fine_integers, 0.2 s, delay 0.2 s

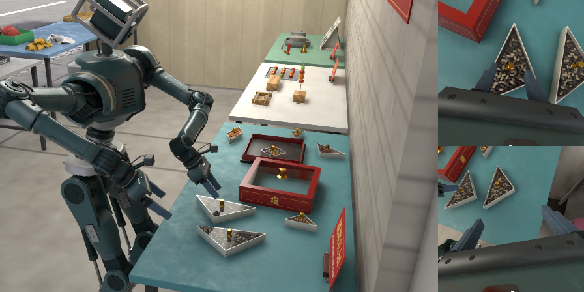R 388 -439 207, 63 33 -70, 47 -88 1, 110. L 470 -118 88, 60 6 -79, 12 -99 1, 52. Base. Camera 782 -1527 903, -20 89 -41, 97 23 3
38829,-43894,20680,-26600,-6627,-11209,11000,46982,-11826,8850,-29453,-1844,-9992,5182,0,0,0

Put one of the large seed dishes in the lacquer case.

38837,-43866,20702,-26595,-6630,-11211,11000,47687,-11746,7673,-29481,-1842,-9990,5182,-14,-6,0
